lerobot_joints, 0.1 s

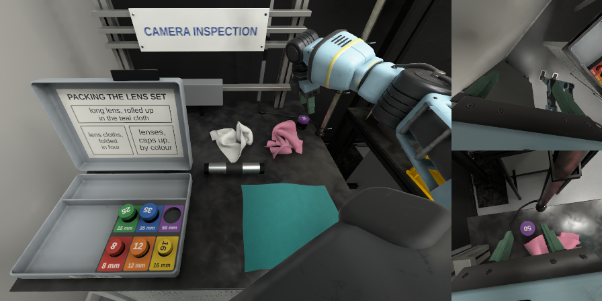R joints 117 53 -82 54 66 -102 113, 571 -595 101, -15 -33 -93, -91 41 0, 58. L joints 23 109 27 104 114 -103 22, 399 474 283, 0 0 -100, 0 -100 0, 110. Torso joints 362. Base. Head -30 45. Camera 200 -40 466, 61 -35 -71, -50 -87 0
{"right_j1.pos": 116.7, "right_j2.pos": 53.1, "right_j3.pos": -82.5, "right_j4.pos": 54.1, "right_j5.pos": 65.9, "right_j6.pos": -101.5, "right_j7.pos": 112.5, "right_grip.pos": 53, "left_j1.pos": 23.0, "left_j2.pos": 109.4, "left_j3.pos": 26.7, "left_j4.pos": 104.0, "left_j5.pos": 113.8, "left_j6.pos": -102.6, "left_j7.pos": 22.5, "left_grip.pos": 100, "t1.pos": 362.1, "forward.pos": 0.0, "left.pos": 0.0, "turn_left.pos": 0.0, "pan.pos": -29.9, "tilt.pos": 45.0}

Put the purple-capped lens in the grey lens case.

{"right_j1.pos": 115.4, "right_j2.pos": 53.0, "right_j3.pos": -83.5, "right_j4.pos": 53.0, "right_j5.pos": 66.4, "right_j6.pos": -99.1, "right_j7.pos": 112.5, "right_grip.pos": 53, "left_j1.pos": 23.0, "left_j2.pos": 109.5, "left_j3.pos": 26.7, "left_j4.pos": 103.9, "left_j5.pos": 113.8, "left_j6.pos": -102.6, "left_j7.pos": 22.5, "left_grip.pos": 100, "t1.pos": 361.8, "forward.pos": 0.0, "left.pos": -0.1, "turn_left.pos": 0.0, "pan.pos": -29.8, "tilt.pos": 45.0}
